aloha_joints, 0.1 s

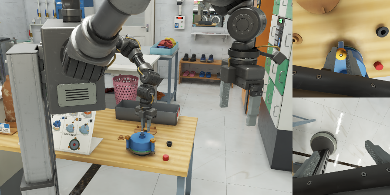R joints -19 131 19 113 -69 33 133, 416 -478 505, 0 0 -100, 0 -100 0, 110. L joints 76 43 -120 108 -54 -21 10, 402 310 96, 0 0 -100, 63 -78 0, 23. Torso joints 895. Base. Camera 30 -1045 765, 25 91 -33, 96 -26 1
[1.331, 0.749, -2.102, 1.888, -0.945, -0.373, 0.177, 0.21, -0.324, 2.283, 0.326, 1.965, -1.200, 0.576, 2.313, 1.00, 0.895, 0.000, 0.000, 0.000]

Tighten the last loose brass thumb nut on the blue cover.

[1.365, 0.734, -2.168, 1.896, -0.900, -0.366, -0.340, 0.00, -0.324, 2.282, 0.326, 1.967, -1.200, 0.575, 2.314, 1.00, 0.895, 0.000, 0.000, 0.000]
